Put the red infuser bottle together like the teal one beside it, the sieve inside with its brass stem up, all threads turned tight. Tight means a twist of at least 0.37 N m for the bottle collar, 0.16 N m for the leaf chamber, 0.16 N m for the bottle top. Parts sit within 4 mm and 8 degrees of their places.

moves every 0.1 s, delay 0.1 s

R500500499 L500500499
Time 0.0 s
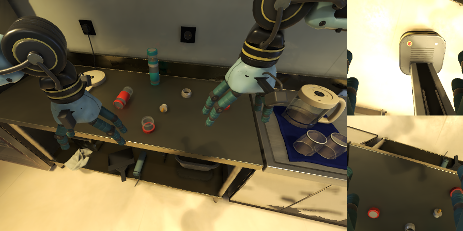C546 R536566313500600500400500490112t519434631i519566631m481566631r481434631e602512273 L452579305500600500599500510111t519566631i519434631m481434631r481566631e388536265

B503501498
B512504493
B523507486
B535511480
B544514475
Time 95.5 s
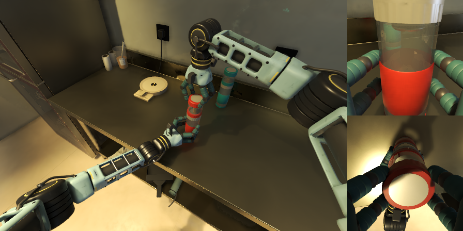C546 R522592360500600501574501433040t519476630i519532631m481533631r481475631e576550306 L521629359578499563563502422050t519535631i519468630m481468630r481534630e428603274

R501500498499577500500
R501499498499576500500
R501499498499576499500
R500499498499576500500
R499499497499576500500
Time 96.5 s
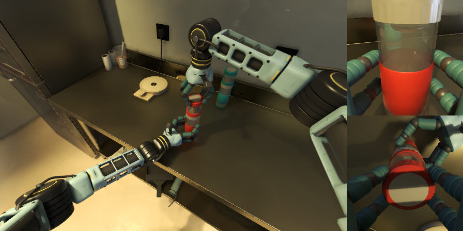C546 R522592360500600501402500482040t519476630i519532631m481533631r481475631e576549306 L520629359578499563563500422050t519534631i519468630m481468630r481534630e427602273

R499499498500528500500
hold
hold
hold
hold
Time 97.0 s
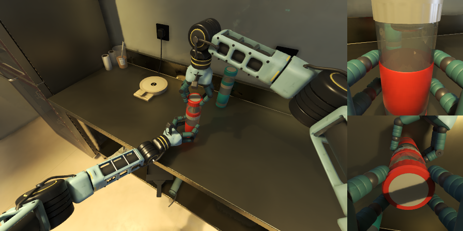C546 R522592360500600501404500528040t519476630i519532631m481533631r481475631e576549306 L520629359578499563563500422050t519534631i519468630m481468630r481534630e427602273

R500499498499499500500t499514496i501476493m501476494r501523492
Rt500499500i500499500m500500501r500501500
R500499499499498500500t500498500i500502500m500502500r500498500
R500499499500494500500t500497500i500504500m500504500r500496500
R501500499500474500500t500491500i500506500m500506499r500491500
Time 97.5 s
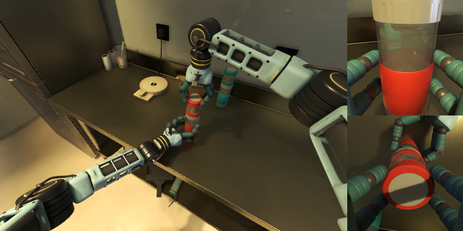C546 R522592360500600500403500526045t519473630i519534631m481535631r481472631e576549306 L520629360578499563563500422050t519534631i519468630m481468630r481534630e427602273

R501500499500451500500t499490500i500506500m500506499r500491500
R501500499500433500500t499493500i500501500m500503500r500492500
R500499499500426500500i500498500m500497500r500497500
R500499499500424500500i500497500r500500501
R500499499500424500500r500501500
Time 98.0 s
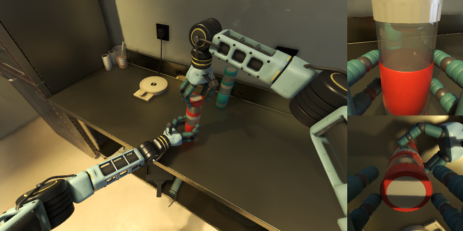C546 R523592360500600500413500451058t518464630i519538631m481539631r481463631e576549306 L521629360577500563563500423050t519534631i519468630m481468630r481534630e427602274

R500500499500423499500
R500500499500423499500
R500500499500423500500t500500501
R500499499500424500500
R500499499500424500500
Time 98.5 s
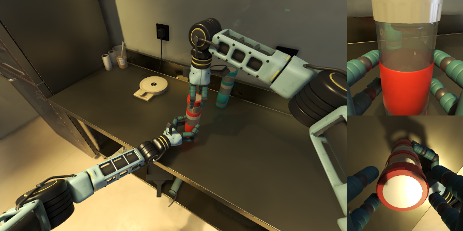C546 R523592360500600500506500400057t518464631i519536631m481537631r481463631e576549306 L521629360577500563563500423050t519534631i519468630m481468630r481534630e427602274

R500499499501424500500
R499499499501423500500r500501500
R500500499500423500500
R500500499500423500500
R500500498500424500500
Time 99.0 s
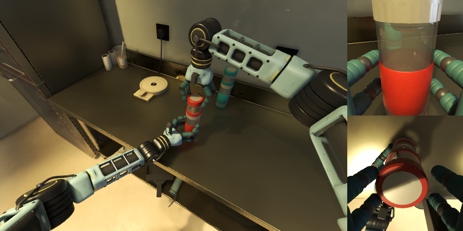C546 R522592360500600500592500461057t518464631i519536631m481537631r481464631e576549306 L521629360577500563563500423050t519534631i519468630m481468630r481534630e427602274

R500499498500424500500
R500499499500424500500
R500499499500423500500
R500500499500423500500
R500500499500423500500
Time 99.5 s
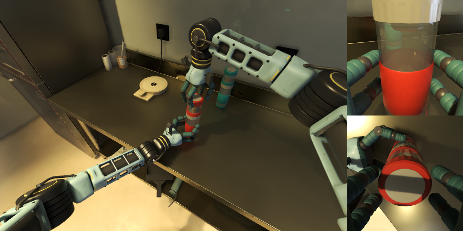C546 R522592360500600500575500566057t518464631i519536631m481537631r481464631e576549306 L521629360577500563563500423050t519534631i519468630m481468630r481534630e427602274

R500500499500424500500
R500499499500424500500
R500499499500428500500
R500499499500448500500
R500499499500472500500
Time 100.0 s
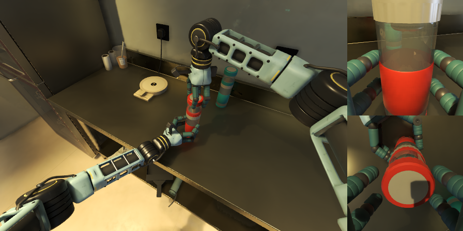C546 R523592360500600500477500597057t518464631i519537631m481537631r481464631e576549306 L521629360577500563563500423050t519534631i519468630m481468630r481534630e427602273

hold
Ri500499500
hold
hold
Rt500505500i500499500m500495500r500505500
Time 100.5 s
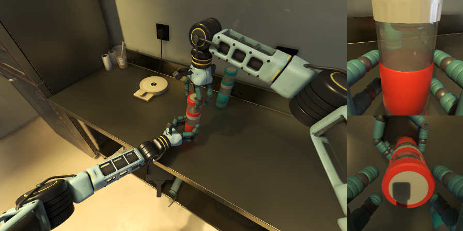C546 R523592360500600500462500593057t518464631i519537631m481537631r481464631e576549306 L521629360577500563563500423050t519534631i519468630m481468630r481534630e427602273

R500500499500501500500i500500499
R500500499500502500500t500505499i500500499m500495500r500505500
Rt500505500i500500501m500500501r500505500
R500500498500502500500t500505500i500500501m500501500r500505500
R500500498500506500500t500505500r500505500
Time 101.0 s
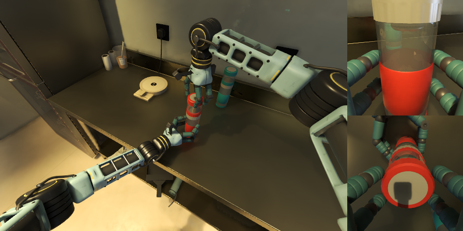C546 R523592360500600500464500593050t518471631i519537631m481534631r481470631e576549306 L521629360577500563563500423050t519534631i519468630m481468630r481534630e427602273

R500500499500525500500t500501500r500505500
R500500499500547500500t500499500r500505500
R499500499500563500500r500502500
R499499499500570500500t500513496i500483497m500483497r500515495
R499499499500572500500t500525492i500465490m500466490r500530487
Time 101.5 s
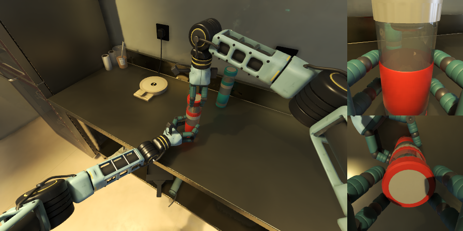C546 R522592360500600500516500599050t518471631i519537631m481535631r481475631e576549306 L521629360577500563563500423050t519534631i519468630m481468630r481534630e427602274

R500499499500573500500t500532486i500454481m500457481r500541477
R500499499501573500500m500459482r500538479
R501499499501573500500t500530487
R501499499500573500500t499529488r500536480
R501499499500573500500
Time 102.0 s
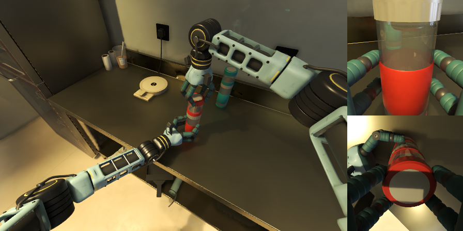C546 R522592360500600500594500534045t520474630i519535631m481530631r481479630e576549306 L521629360578500563563500422050t519534631i519468630m481468630r481534630e427602274

R500499499500573500500
R500499499500573499500
R501499499500573499500
R501499498500573500500e500498500
R501500498500574500500
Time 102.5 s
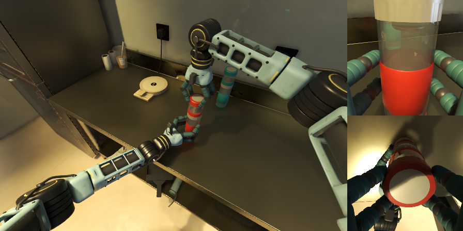C546 R522592360500600500576500435045t519474630i519535631m481530631r481479630e576550306 L521629359578500563563501422050t519535631i519468630m481468630r481534630e428602274

R501500498500574500500
R501500498499573499500 Lt499470492i501543480m501544479r501456481
R501500498499573499500 Li501542480m501544479r501456481
R501500498499573500500 Li501542480m501544479r501456481
R501500498499573500500
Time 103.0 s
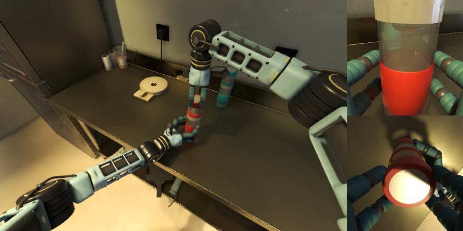C546 R522593360500600501479501402045t519474630i519535631m481530631r481479630e576550306 L521629359578500563563502422050t518535631i519469630m481468630r481534630e428602274

R501500497499573500500
R500500497499573500500
R500500497499572500500
R500500498499569500500
R500499498499549500500
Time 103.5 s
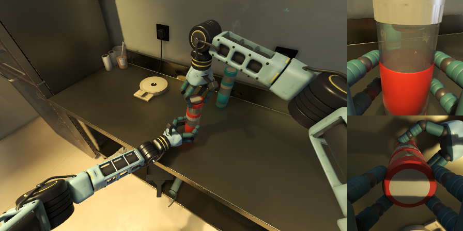C546 R523593360500600501404500470045t519474630i519535631m481530631r481479630e576550306 L521629359578499563563501422050t518535631i519468630m481468630r481534630e427603274

R500499498499527500500
hold
hold
hold
hold
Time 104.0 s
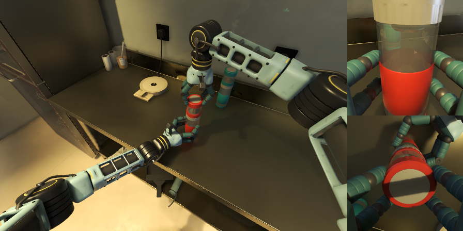C546 R523593360500600501400500503045t519474630i519535631m481530631r481479630e576550306 L521629359578499563563500422050t518535631i519468630m481468630r481534630e427602274

R499499498500508500500
R499499498500514500500
R499499498499514500500
hold
hold
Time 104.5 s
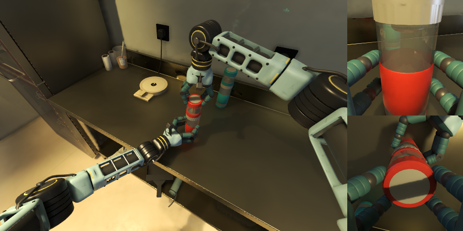C546 R523593360500600501401500515045t519474630i519535631m481530631r481479630e576550306 L521629359578499562562500422050t518534631i519468630m481468630r481534630e427602274

hold
R500499498500502500500i501455481m501459481r501535481
hold
hold
R499499498
